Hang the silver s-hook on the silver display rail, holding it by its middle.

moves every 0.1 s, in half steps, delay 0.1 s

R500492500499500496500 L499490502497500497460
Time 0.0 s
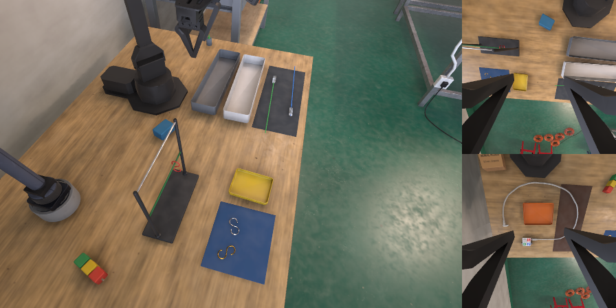C555 R436580188498600500526500597066 L485574370499600501525499597066

L500498494497500497460
L505510480497500497460
L512526458497502497460
L519542435497502497500
L526554413492504494500
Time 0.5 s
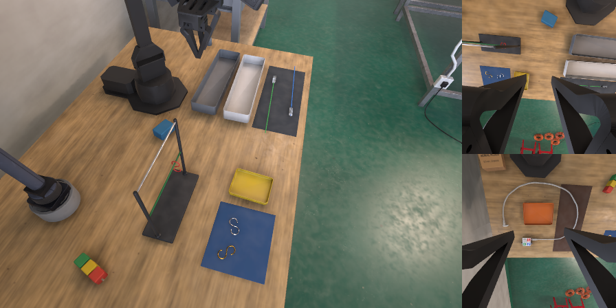C555 R436580188498600500526500597066 L487578366500600501525499597024

L533562393487506491500
L538570379487506489500
L540580372487506489500
L540582370484506487500
L542584370484508487500
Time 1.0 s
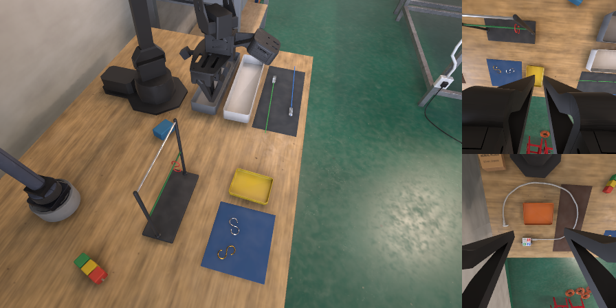C555 R436580188498600500526500597066 L494594344505600495529504596011

L542586372484508487500
L543588374484510487500
L540592379484510487500
L538594381483510488500
L536596388483510488500
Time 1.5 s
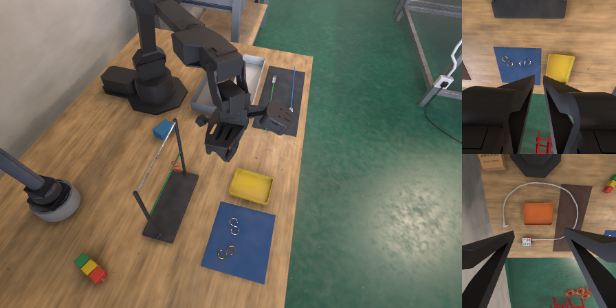C555 R436580188498600500526500597066 L503616321510599487534509594011

L536596396483508488500
L531590412485508489500
L527582425487506491500
L522570447
L521560468493502496500
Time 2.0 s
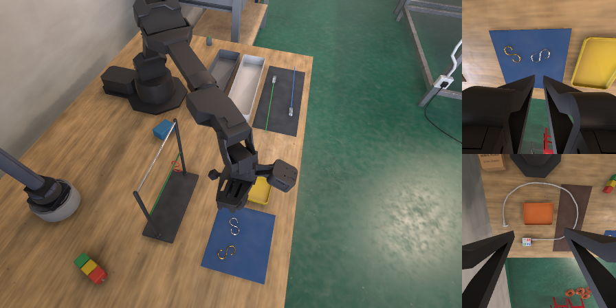C555 R436580188498600500526500597066 L509638307514597481538512592011

L512546481495502497500
L499534488
L492526492500502498500
L490516492
L487506491
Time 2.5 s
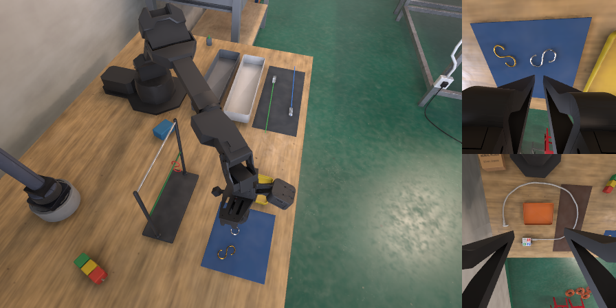C555 R436580188498600500526500597066 L509647305514597481539512591011

L490500492
L492496494
hold
hold
hold
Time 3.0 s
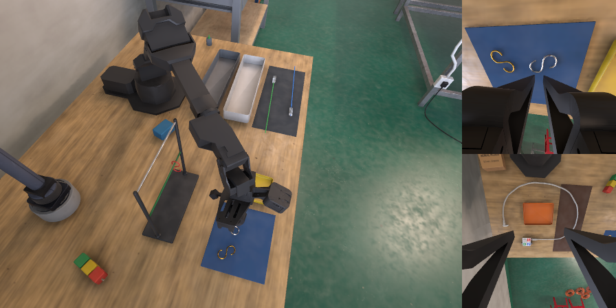C555 R436580188498600500526500597066 L508649305514597481539512591011

hold
L493490496500502498500
L489496499501504498500
L484502500503504497500
L482506500503506495500
L485506498
L489504497499504496500
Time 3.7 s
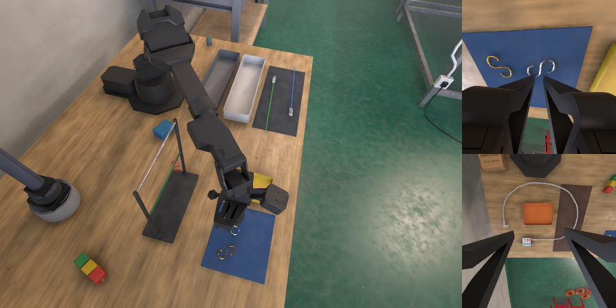C555 R436580188498600500526500597066 L506652306515598484541509591011

L494500493
L496498493497502497500
L496502493
L496506493497502497500
hold
